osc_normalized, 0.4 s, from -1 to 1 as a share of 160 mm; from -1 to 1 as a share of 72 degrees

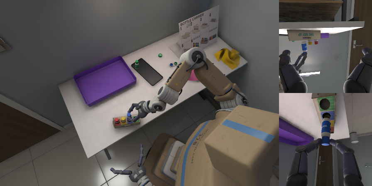R 475 -34 147, 56 32 -77, -50 87 0, 17, tips 0 -16 146, 0 17 146. L 385 161 75, 88 -40 -26, 41 91 0, 126, tips 0 101 127, 0 -100 130. Base. Camera 308 185 963, 20 -41 -89, -87 -49 2

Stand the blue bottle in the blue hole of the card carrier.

[-0.002, -0.001, -0.121, 0.005, -0.003, 0.000, 0.97, 0.000, 0.000, 0.000, 0.000, 0.000, 0.000, 0.000, 0.000, 0.000, 0.000, 0.000, 0.000, -1.00, 0.000, 0.000, 0.000, 0.000, 0.000, 0.000, 0.000, 0.000, 0.000]
